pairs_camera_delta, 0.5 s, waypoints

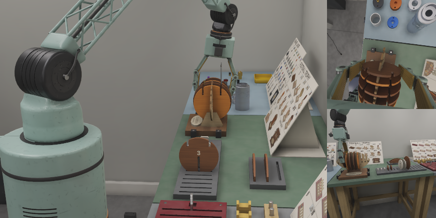R 213 -71 2182, -10 95 30, 98 14 -11, 128. Base. Camera 700, -3 -95 -29

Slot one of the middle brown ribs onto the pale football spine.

position x=+1 y=+15 z=+4 rotation rx=+0.2 ry=+0.1 rz=-0.2 grip=-9 | base forward=+0 left=+0 turn_left=+0.0
